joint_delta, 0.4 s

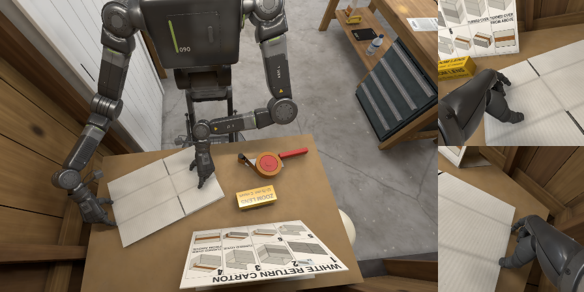R joints 23 29 5 62 54 -65 -38, 512 -401 25, -5 17 -98, 95 30 0, 50, tips 15 3 124, 15 91 125, 6 44 74, -10 40 66, -22 39 59. L joints 42 14 -94 97 -3 -77 128, 387 -63 24, 18 -41 -90, -92 -39 0, 52, tips 16 0 124, 15 -90 126, 6 -44 74, -10 -40 66, -22 -39 60. Torso joints 388. Base. Camera 677 61 874, -46 -2 -89, 5 100 -4

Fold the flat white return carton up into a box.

R533512502449515496469496t504504500i500500500m500500500r500500500l500500500 L496499497486499508501485t497492500i499497499m500500500r500499499l500500500
